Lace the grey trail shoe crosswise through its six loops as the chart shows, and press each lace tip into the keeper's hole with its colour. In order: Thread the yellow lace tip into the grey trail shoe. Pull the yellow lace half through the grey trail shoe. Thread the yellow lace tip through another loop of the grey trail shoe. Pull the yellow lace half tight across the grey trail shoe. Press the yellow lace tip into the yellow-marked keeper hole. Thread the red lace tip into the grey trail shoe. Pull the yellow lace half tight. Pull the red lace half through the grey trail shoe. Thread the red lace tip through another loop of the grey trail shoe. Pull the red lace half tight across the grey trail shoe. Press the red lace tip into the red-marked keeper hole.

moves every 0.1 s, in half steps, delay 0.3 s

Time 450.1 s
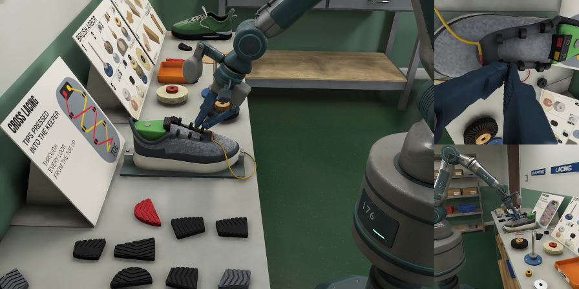C533 R495641486457590503415458533002e597523478

R504494501500500500516
R507488496502496499500
R507488483506480494500
R503494470513462489500
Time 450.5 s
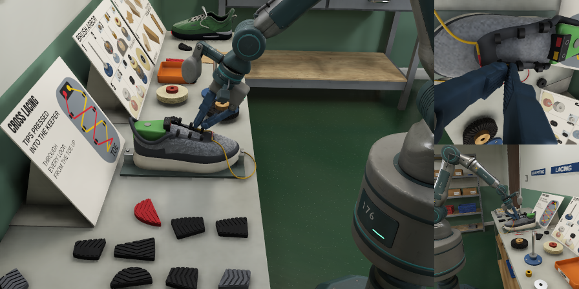C533 R494641486457590503415458533002e596524478

R499502465515456486500
R498504466514458487500
R498508478507472493500
R498510492502490498500
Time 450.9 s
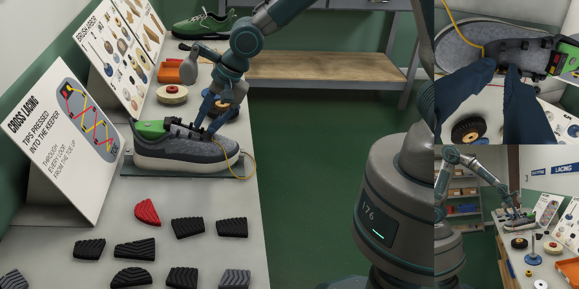C533 R495640482462592502408462513018e596523477

R498506500
hold
R500502500
hold
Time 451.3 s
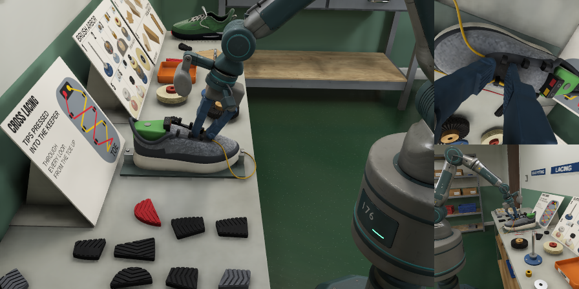C533 R494642479466594500406466496018e593525476

hold
R502498502
R504496502
R504496506
R504496508
R504496508
R504498506
